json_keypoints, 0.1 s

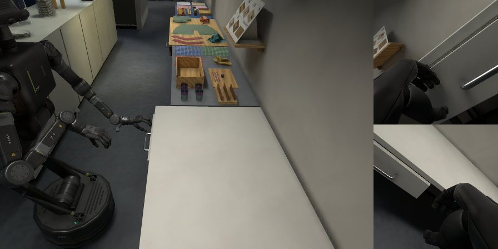R 343 -128 887, 18 0 -98, 98 2 18, 42, tips 15 18 124, 21 75 125, 4 76 125, -12 76 122, -27 78 109. L 536 225 719, 74 -1 -67, -67 0 -74, 42, tips 15 -18 124, 21 -75 125, 4 -76 125, -12 -75 121, -28 -78 110. Base. Camera 707 -1052 1731, 6 79 -61, 100 -4 4
{"right": {"points": [322.4, -127.7, 1005.3, 312.9, -128.3, 881.8, 374.1, -126.9, 892.7], "thumb": [14.9, 18.1, 124.3], "index": [20.9, 75.0, 125.4], "middle": [4.1, 75.5, 125.0], "ring": [-12.5, 75.9, 121.9], "little": [-27.4, 77.9, 109.1]}, "left": {"points": [446.9, 226.0, 799.6, 515.3, 225.4, 696.2, 556.7, 225.5, 742.1], "thumb": [15.3, -18.5, 124.3], "index": [20.9, -75.0, 125.1], "middle": [4.1, -75.6, 125.4], "ring": [-12.3, -75.3, 121.3], "little": [-27.8, -77.9, 109.6]}, "base": [0.0, 0.0, 0.000]}

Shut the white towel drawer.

{"right": {"points": [322.4, -127.7, 1005.3, 313.0, -128.3, 881.7, 374.1, -126.9, 892.6], "thumb": [15.0, 17.7, 124.3], "index": [20.9, 74.9, 125.4], "middle": [4.1, 75.6, 124.9], "ring": [-12.4, 75.9, 121.9], "little": [-27.3, 77.9, 109.1]}, "left": {"points": [450.0, 226.2, 800.2, 517.8, 225.6, 696.3, 560.1, 225.6, 743.0], "thumb": [15.2, -18.7, 124.3], "index": [21.0, -75.7, 124.9], "middle": [4.1, -78.3, 126.0], "little": [-27.9, -78.0, 109.5]}, "base": [-0.1, 0.0, 0.000]}
